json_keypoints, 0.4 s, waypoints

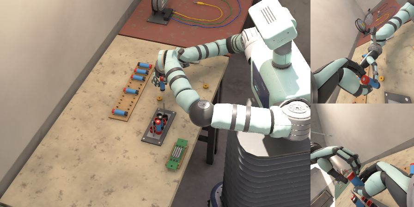R 442 -233 154, 8 100 0, 100 -8 1, 16, tips 13 24 104, 18 52 105, 3 53 105. L 441 -227 186, 0 0 -100, -23 97 0, 30, tips 13 -18 104, 18 -61 105, 3 -60 105. Base. Camera 625 1115 1422, -8 -70 -71, -99 15 -5
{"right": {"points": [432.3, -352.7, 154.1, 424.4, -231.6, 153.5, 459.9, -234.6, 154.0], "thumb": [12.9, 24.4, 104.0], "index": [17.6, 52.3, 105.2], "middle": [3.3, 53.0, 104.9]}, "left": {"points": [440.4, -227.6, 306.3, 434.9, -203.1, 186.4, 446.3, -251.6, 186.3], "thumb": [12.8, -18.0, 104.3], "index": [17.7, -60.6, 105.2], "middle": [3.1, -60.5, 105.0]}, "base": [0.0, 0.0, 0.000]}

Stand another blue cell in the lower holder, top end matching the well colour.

{"right": {"points": [432.4, -352.7, 153.9, 431.9, -232.3, 153.4, 452.6, -234.0, 153.7], "thumb": [14.8, 42.6, 97.5], "index": [17.5, 40.1, 100.8], "middle": [3.5, 47.7, 102.6]}, "left": {"points": [440.9, -227.6, 304.6, 436.6, -208.3, 184.7, 445.6, -246.5, 184.6], "thumb": [12.9, -24.1, 104.4], "index": [17.7, -55.0, 105.2], "middle": [3.1, -54.9, 105.0]}, "base": [-0.1, 0.0, 0.000]}
